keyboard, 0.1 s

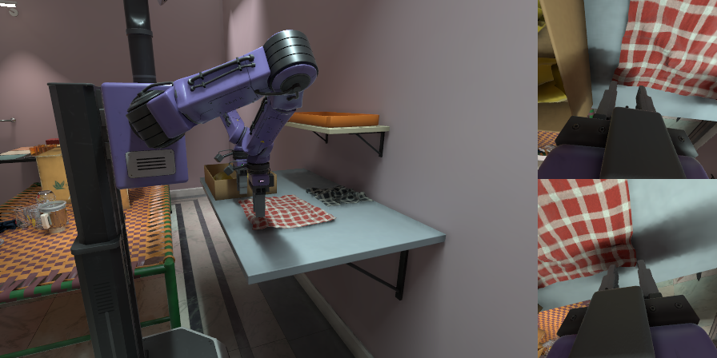R -33 328 841, 0 100 0, 20 -1 -98, 37. L -106 329 1069, 0 100 0, 29 0 -96, 36. Base. Camera 1191, 0 26 97, 100 1 0

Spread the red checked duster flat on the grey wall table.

R> a4 f4 w1 e1 L> a3 f4 s1
